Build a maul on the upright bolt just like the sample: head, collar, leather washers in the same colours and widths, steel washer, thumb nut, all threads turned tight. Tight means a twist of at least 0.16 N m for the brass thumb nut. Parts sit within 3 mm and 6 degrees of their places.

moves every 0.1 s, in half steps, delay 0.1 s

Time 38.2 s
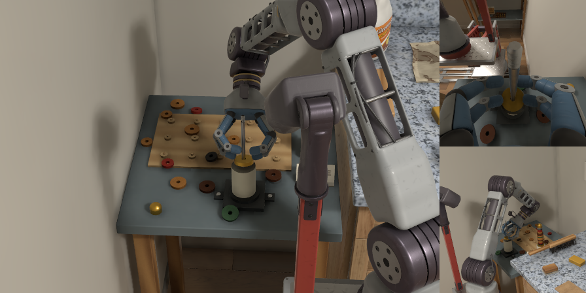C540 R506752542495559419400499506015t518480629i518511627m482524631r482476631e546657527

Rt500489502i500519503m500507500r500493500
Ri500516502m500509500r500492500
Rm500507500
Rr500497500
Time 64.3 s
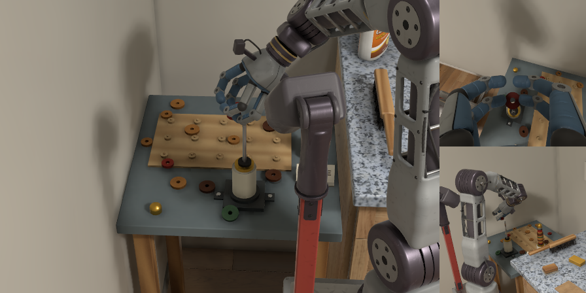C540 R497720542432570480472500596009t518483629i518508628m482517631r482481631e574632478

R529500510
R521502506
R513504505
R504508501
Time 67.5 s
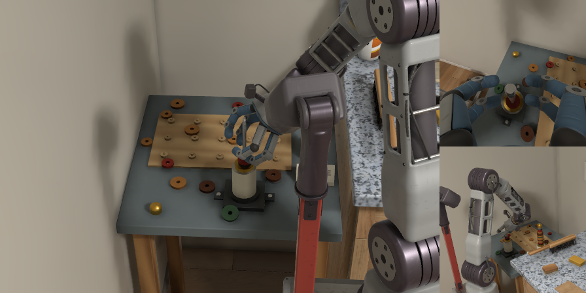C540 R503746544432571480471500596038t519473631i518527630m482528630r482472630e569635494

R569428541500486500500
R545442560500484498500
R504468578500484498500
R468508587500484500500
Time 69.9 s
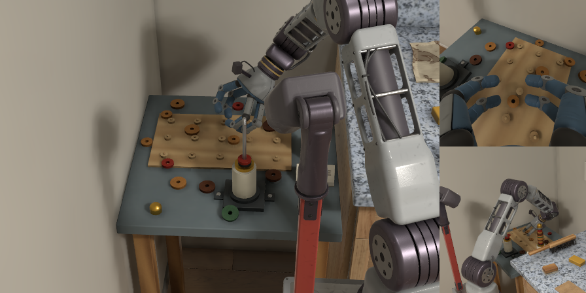C540 R497765590437571469456500590038t519473631i518527630m482527630r482472630e558663538

R500546498
R500542500
R500532500t500503499i500498500m500499500r500501500
R500522500t500506499i500495500m500495500r500505500
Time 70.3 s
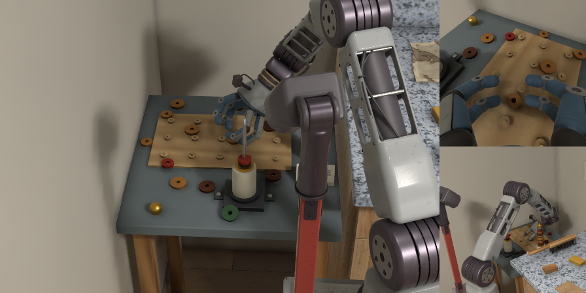C540 R497775590437571469456500590038t519473631i518527630m482527630r482472630e557667543

R500514500t500509500i500492500m500492500r500508500
Rt500510500i500489500m500489500r500511500
R500502500t500508500i500488500m500488500r500512500
Rt500506500i500495500m500495500r500510500
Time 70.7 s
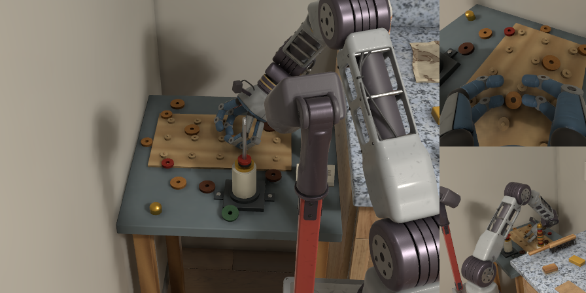C540 R497777590437571469456500590019t519483631i518518631m482520631r482480631e557668543

Rt500505500i500495500m500501500r500499500
Rt500494500i500499499m500496498r500503498
Rt500495498i500496497m500492496r500506496
R500502500t500496498i500495497m500490496r500509496
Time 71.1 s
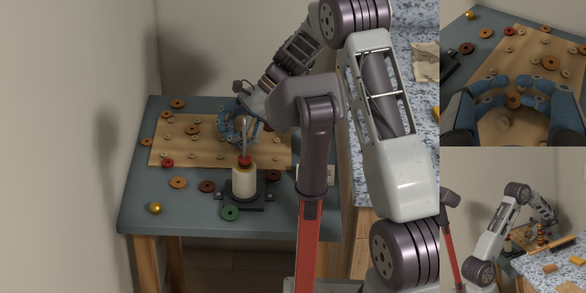C540 R497777590437571469456500590012t519484631i518513630m482520631r482481631e557668543

R500498500
R500492500m500491496
R500482500i500499499
R500472500
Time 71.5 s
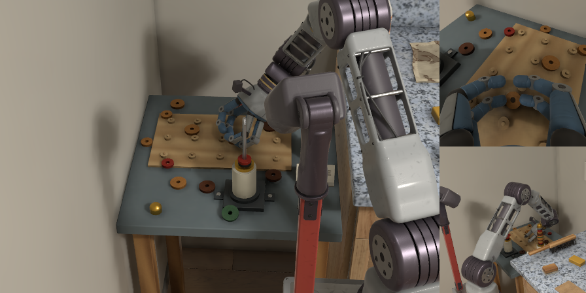C540 R497776590437571469456500590010t519483629i518508628m482519631r482482630e557667543

R499460494
R500446482500504500500
R501430467500510500500
R501414457500514502500
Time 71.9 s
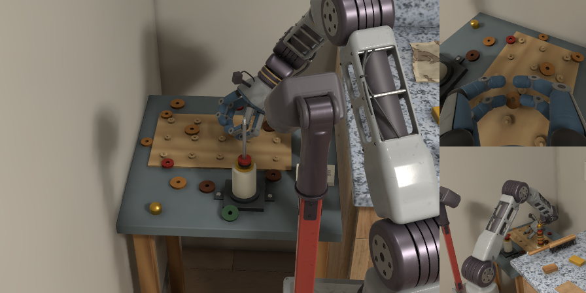C540 R497767588436571470457500590009t519483629i518508627m482519631r482482630e558660536

R500406449500514502500
R499404445500516500500
R498406442500516500500
R498408440500516500500
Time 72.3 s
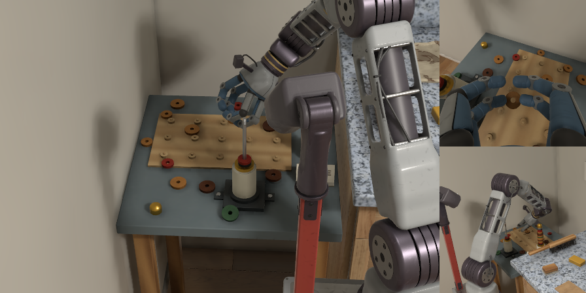C540 R497749578433571478468500595009t519483629i518508627m482519631r482482630e563646517

R501412437498516500500
R500414431498516500500
R501418427500516500500
R500424420500516500500
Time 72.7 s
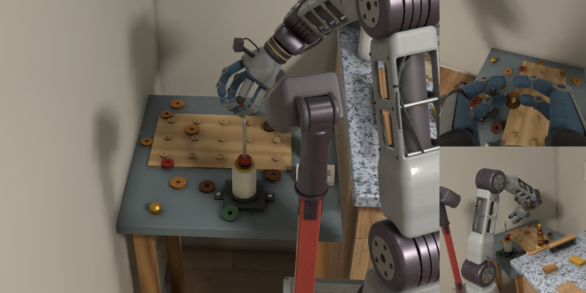C540 R497731565431571485479500598009t519483629i518508627m482519631r482482630e568636495

R501438418500514500500
R498458420500510500500
R500478431500506500500
R500496451498504500500
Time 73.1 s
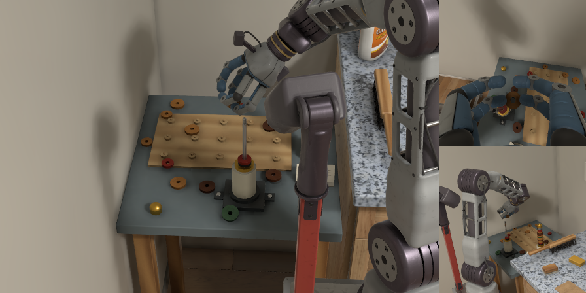C540 R497720549430571492488499599009t519483629i518508627m482519631r482482630e575631475

R501506474
R500506490
hold
hold
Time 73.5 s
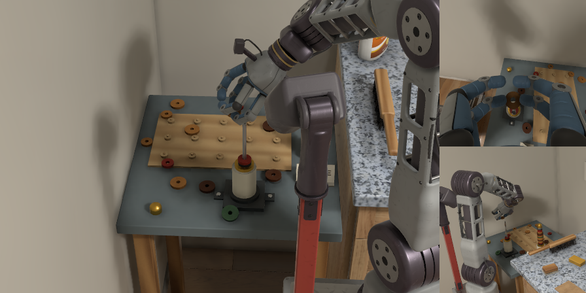C540 R497720544430571493489500599009t519483629i518508627m482519631r482482630e576631473

hold
hold
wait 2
R512500502
R523500505
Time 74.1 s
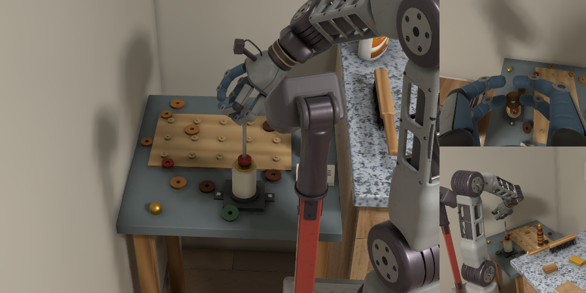C540 R497720544430571492489500599009t519483629i518508627m482519631r482482630e576631473

R529500506
R523502505
R514506503
R504512501
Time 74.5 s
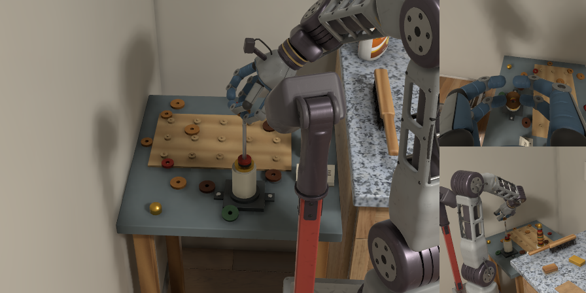C540 R502720545430571492489500599009t519483629i518508627m482519631r482482630e577631472

R500514500
R500514500
R500516500
R500518500
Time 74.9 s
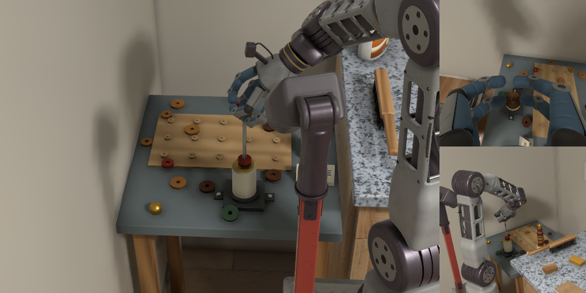C540 R502723545430571492489500599009t519483629i518508627m482519631r482482630e576631473

R500520500
R500522500
R500534500
R498548500
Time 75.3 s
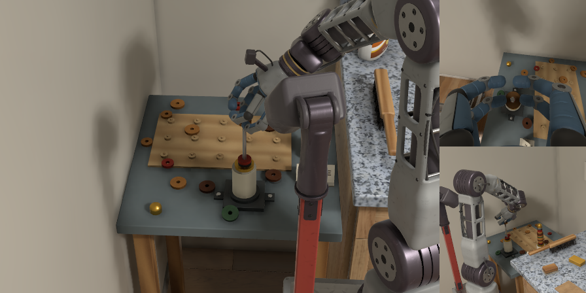C540 R502727545430571492489500599009t519483629i518508627m482519631r482482630e575631476

R498560500
R500564500
R500568500
R500566500
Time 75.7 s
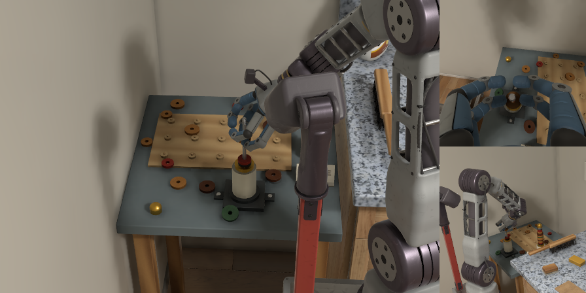C540 R502741545430571492489500599009t519483629i518508627m482519631r482482630e572633485

R500552500
R500536500
R500522500t500498501i500505502m500496497r500504498
R500512500t500493502i500513503m500503499r500496500
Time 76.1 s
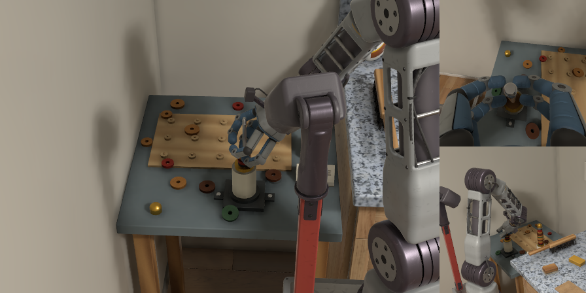C540 R502750545430571492489500599010t519482629i518509627m482519631r482482630e569634491

Rt500490502i500518503m500508500r500492500
Ri500515502m500509500r500491500
R500500500
Rm500503500r500497500
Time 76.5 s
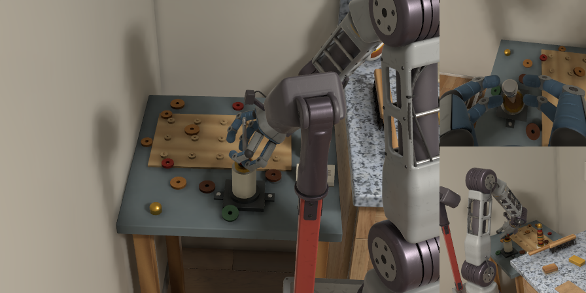C540 R502750545430571492489500599037t519473631i518526630m482527631r482473630e569634492

hold
R500498500i500501500
R500492500
R500482500
R500470500
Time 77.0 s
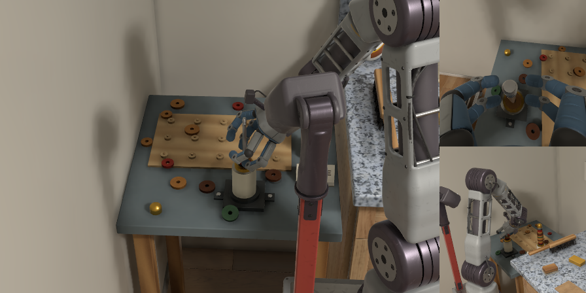C540 R502749545430571492489500599039t519472631i518527630m482528631r482472630e570634490

R508452500
R520428502
R530408504
R531394508
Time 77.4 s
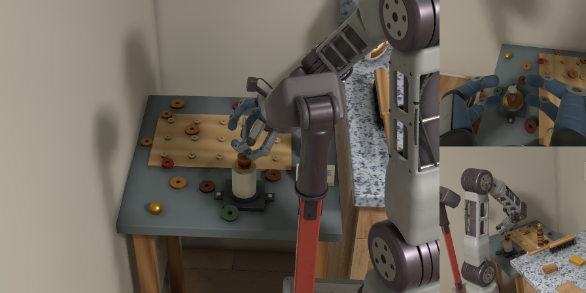C540 R504738545430571492489500599039t519472631i518527630m482528631r482472630e574632480

R516398520500502500500
R489414541500506500500
R458450563500510498500
R437494577500514498500
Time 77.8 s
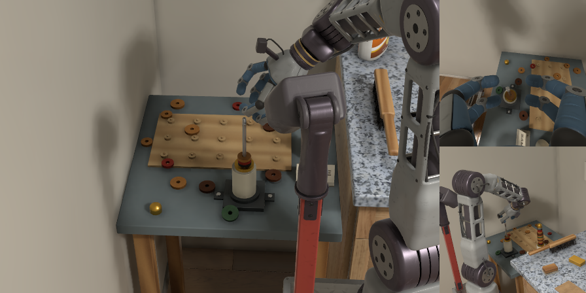C540 R506719551430571494492500600039t519472631i518527630m482528631r482472630e576631476

R428532583501518496500
R428550583501520496500
R430556581501520496500
R434560580500520498500
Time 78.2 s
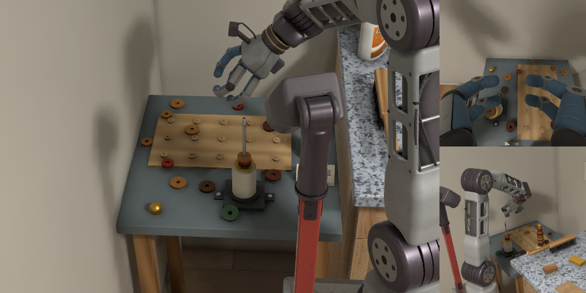C540 R491725567432574503504500600039t519472631i518527630m482528631r482472630e567635492

R436562581500520498500
R438564581501520496500
R438564583501520496500
R440566583501520496500
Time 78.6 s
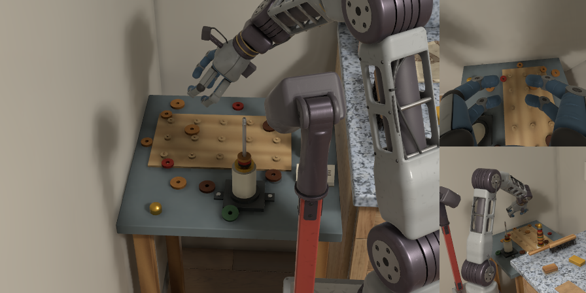C540 R480735582435575510515500599039t519472631i518527630m482528631r482472630e559640504

R442568584499520496500
R442568582499522496500
R444566584501522496500
R444566584501520496500
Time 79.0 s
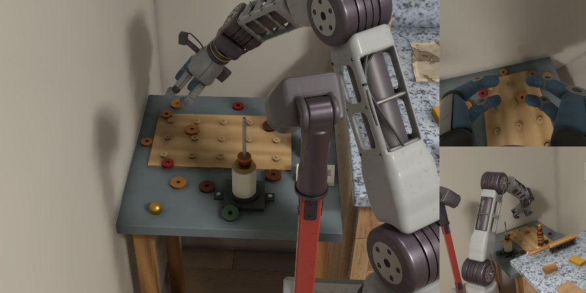C540 R468748599439577518529501596039t519472631i518527630m482528631r482472630e548650519

R448564581501520496500
R452558572498520498500
R464544556500518498500
R475532540500514498500
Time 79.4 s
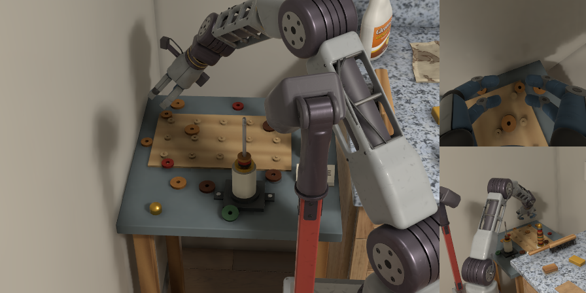C540 R457761615444579525542500591039t519472631i518527630m482528631r482472630e538664531

R487516522500510498500
hold
hold
hold
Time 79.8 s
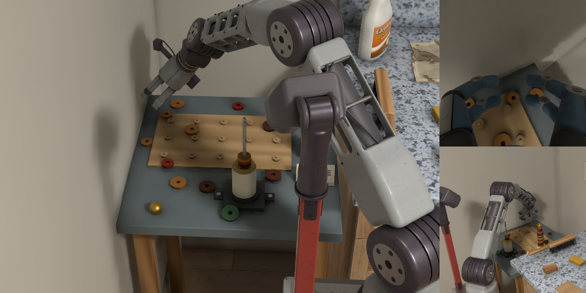C540 R454765621447580529548500588039t519472631i518527630m482528631r482472630e534669534

hold
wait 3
R500514500
R498530500
R498544500
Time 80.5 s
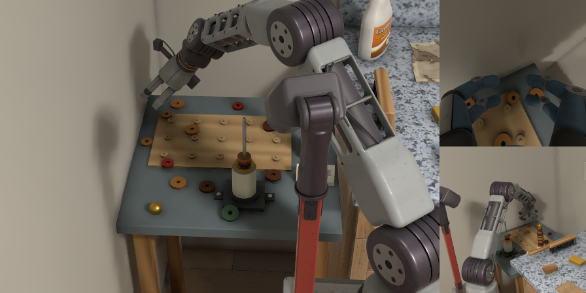C540 R454767620447580529548500588039t519472631i518527630m482528631r482472630e533670535

R500544500
R500540500
R500530502t500502500i500498500m500498500r500502500
R500522500t500506500i500495500m500495500r500505500
